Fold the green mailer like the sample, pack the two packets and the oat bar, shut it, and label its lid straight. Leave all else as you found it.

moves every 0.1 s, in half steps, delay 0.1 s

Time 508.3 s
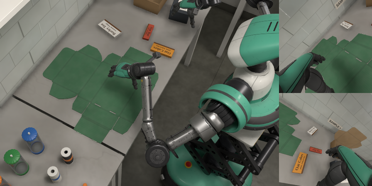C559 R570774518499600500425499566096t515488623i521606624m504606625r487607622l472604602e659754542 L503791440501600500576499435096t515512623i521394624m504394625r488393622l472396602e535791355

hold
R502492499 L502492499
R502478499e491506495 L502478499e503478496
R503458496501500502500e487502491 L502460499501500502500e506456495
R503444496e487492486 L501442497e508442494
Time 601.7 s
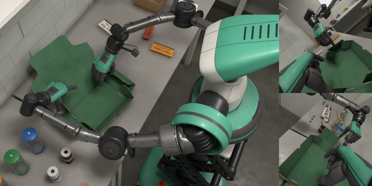C559 R482788440501600501436501423049t515505626i518592628m505546600r490548604l476555602e566752502 L443790412516596524447529420072t515512623i515395624m506457574r490460566l479461560e494760352

Rt500488497l502491468
Rm500501494r501500492
Rr501500498l500502494
Rr500500498l500501497
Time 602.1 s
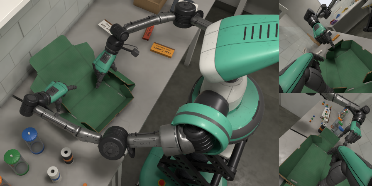C559 R482788440501600501436501423072t515488623i515606624m506544575r490540569l479538563e566752502 L443790412516596524447529420072t515512623i515395624m506457574r490460566l479461560e494760352

Rt501499500r500501497l500501497
Rt500499500l500500498
hold
hold
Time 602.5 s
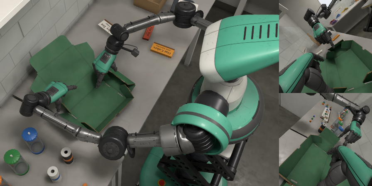C559 R482788440501600501436501423073t515487623i515606624m506544574r490540566l479539560e566752502 L443790412516596524447529420072t515512623i515395624m506457574r490460566l479461560e494760352

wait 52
R482520482t500503501i500491502 L501504506502500504500t500496502i500508502
R462540463498500501500t500508502i500489502 L500512513503500507500t500490502i500514502
R455558453t500511501i500491501 L497516517504500509500t500487501i500516497
R459560460t500506501i500495500 L496516515506500508500t500489499i500511493
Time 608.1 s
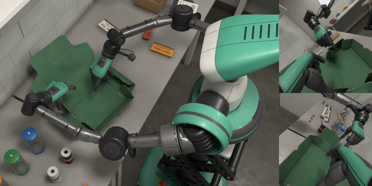C559 R477793435501600500436501423062t515493624i515596625m506544574r490540566l479539560e563753499 L443792414513596525446528421059t515505625i515406626m506457574r490460566l479461560e495761352

R473568471t500504500i500497500 L499514516507500510500t500491495i500510486
R485578483i500499500 L500516518505500511500t500491490i501511486
R494584492t500507501i500493501m500500499r500500499l500500499 L501516520504500509500t501488484i501509490
R498586496502500499500t500500499i500499500m501500500r500499500l501500500e500528482 L499516521504498509500t501490487i501503496
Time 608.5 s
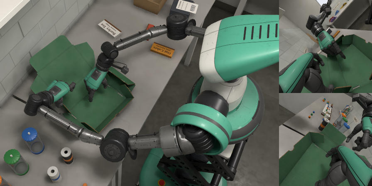C559 R472808430501600500436501423054t515499625i515593625m506544574r490540566l479539560e559759491 L442795418507596529444527422036t516491618i516423610m506457574r490460566l479461560e496764352

R499586498504500498500t500501500i500498500r500499500 L498516519504498509500t500495492i500502499
R499582498505500497500t500509500i500491500m500500498r500500498l500500498 L499516516505500511500t500497497
R501564497t500502500i500499500m499500500r500501500l499500500 L499514516505500511500t500499499i500502499
R500540500t500499500i500505500l500500501 L499514516504500509500t500496499i501505499m500500498r500500498l500500498
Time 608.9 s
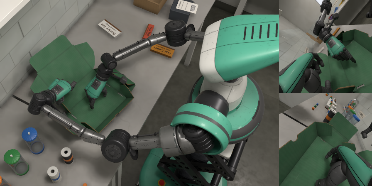C559 R472825430503600503436504423044t515505625i515585626m506544573r490540565l479539559e558765486 L441798421500595532443526422026t516483607i516425608m506457574r490460566l479461560e497766352

R500526500 L498516519504500509500t500498500i500500501m501500500r500500499l500500499
R501532502i499510499l501500500 L497518517504500509500t500499500i500499501m500500501
R501532502503500496500i499511499 L493520517504500509500m500500501r500500501
R501532502i499513499 L487522515505500506500
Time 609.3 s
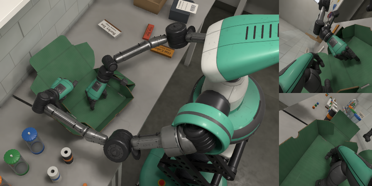C559 R472827430500600501436501423047t515502625i515584626m506544574r490541566l479539560e559767485 L441801425494594534441525423024t516480606i517426608m506457574r490460565l478461559e498768353

Ri500514499 L483524515
Ri500516499 L482524513
Ri500518498 L479524512
Ri499519498 L479526512
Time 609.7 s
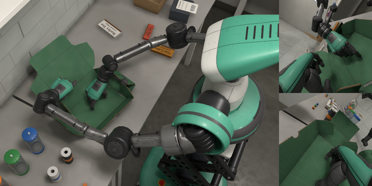C559 R472827430500600500436500423048t515501625i516584626m506544574r490541566l479539560e559768485 L439805428492593536440525424024t516481606i517426608m506457574r490460566l478461559e498768356

Ri499520497 L477526511
Ri499521497 L478526510
Ri499522496 L485526505
Ri499524496 L496526500
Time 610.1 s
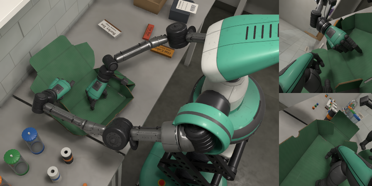C559 R472827430500600500436500423050t515501625i515588626m506544574r490541566l479539560e559768486 L436810430492593536440525424024t516481606i517426608m506457574r490460566l478461559e497764362

Ri500515497 L507518488
Ri500492502 L522508481
Rt501518501i501474505m501500498r500500498l500500498 L533502477
Rt502532499i502459503m501500497r500500497 L538502477
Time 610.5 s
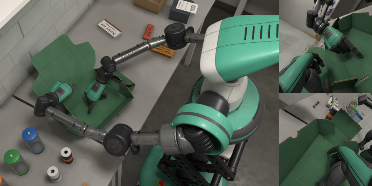C559 R471828429502600503437503423063t514497624i514607622m506544574r490541566l479539559e558767484 L439812428492593536440524424024t515480606i517426608m506457574r490460566l478461559e498768359

Rt503544496i503449500m500500497l500500497 L537506475t502501500
Rt502537495m500500497r500500497 L535510476
Rt501512498i503470498m500500497r500500497l501501498 L533514475e521526452
Rt499466503i502510499m500500504r500500502l500500502 L532518478499500498500t503501501
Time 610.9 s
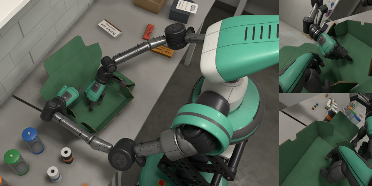C559 R470827428499600500437500423010t517538621i514581626m506544570r490540562l479539556e558767484 L446812423491593536440524423024t515481606i517426608m506457574r490460566l478461559e503777349

Ri502517498r500501503l500500503 L530522479
Ri502519498r500501503 L520516486t504500501
Rt498477499i501517498r500500502l500500502 L505510493t503500500
Rt499478498 Lt502500500
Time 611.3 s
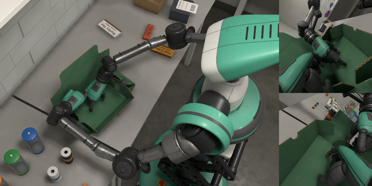C559 R471827429501600502436502423039t516515625i516594625m506544574r490541565l479539559e558767484 L452814419491593536440524423024t517481606i517426608m506457574r490460566l478461559e506780341

hold
Rt500499500i500504500
Rt500504501i499502501
R495502498500500500500t500506501i499500501 L495504498
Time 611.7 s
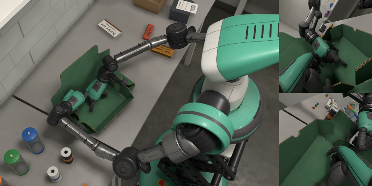C559 R472827430500600500436500423060t515496624i516598624m506544574r490541566l479539560e559768485 L452815420491593536440524423024t518481606i517426608m506457574r490460566l478461559e506780341

Rt500506501i499500501 Lt500501501
Rt500506501i499497501 L496504500500500500500
Rt500507501i500495501
R500504500t499509501i500495500
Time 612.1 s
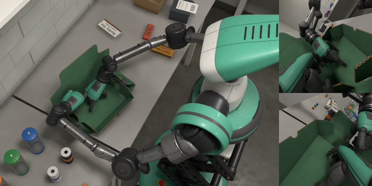C559 R471827429500600500437500423058t515498624i515597625m506544574r490541566l479539560e559768485 L451814419491593536440524423024t517481606i517426608m506457574r490460566l478461559e506780341

Ri500494500 Lt500501500
R503490505 Lt500501500
R507468510t500506500i500495500
R509448518500502500500t500502500i500498500
